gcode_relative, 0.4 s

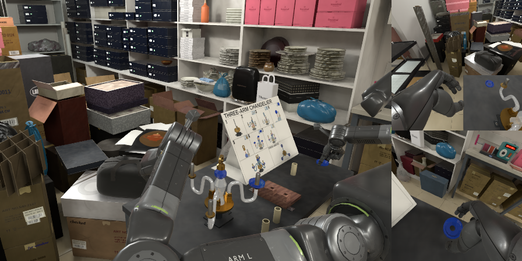R 607 -540 25, 31 9 -95, 26 -96 0, 69, tips 15 5 125, 23 89 125, 7 88 126, -10 40 66, -21 39 59. L 476 341 251, 30 -41 -86, -81 -58 0, 24, tips 15 -28 124, 24 -66 125, 6 -66 125, -10 -40 66, -22 -39 60. Base. Camera -192 635 666, 81 -47 -36, -50 -87 1

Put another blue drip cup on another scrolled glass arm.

T1 G91 G1 X2.0 Y0.3 Z-5.9 A0.0 B0.0 C0.0 S55.5
T1 M100 (thumb) 0.1 4.4 0.0
T1 M100 (index) 0.0 -5.4 0.0
T1 M100 (middle) 0.0 -5.6 0.0
T2 G91 G1 X0.0 Y0.0 Z0.0 A0.0 B0.0 C0.0 S23.8
